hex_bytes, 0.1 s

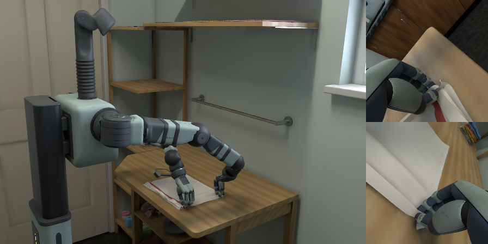R 173 711 1459, 1 100 -1, -44 1 90, 0, tips 14 36 103, 17 48 105, 4 46 104, -10 43 102. L 13 709 1356, 0 100 -1, -62 0 78, 0, tips 14 -38 101, 18 -50 105, 3 -48 104, -11 -46 103. Base. Camera 726, 0 25 97, 100 -1 0

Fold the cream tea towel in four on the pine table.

7FC81C7BB809804801FFF8008008008057F37F780080080080080080080681D7B9800800800FFF800800800800800800800800800800800800800800800
